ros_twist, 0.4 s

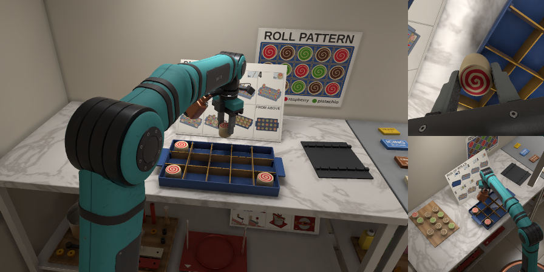R 730 -237 101, 0 0 -100, -77 -64 -1, 43. Base. Camera -149 -205 599, 85 4 -52, 6 -100 2

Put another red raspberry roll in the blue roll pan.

twist: {linear: {x: -0.078, y: -0.224, z: -0.005}, angular: {x: 0.02, y: -0.01, z: 0.07}}
gripper: {position: 0.042}
cmd_vel: {linear: {x: 0.000, y: 0.000}, angular: {z: 0.000}}
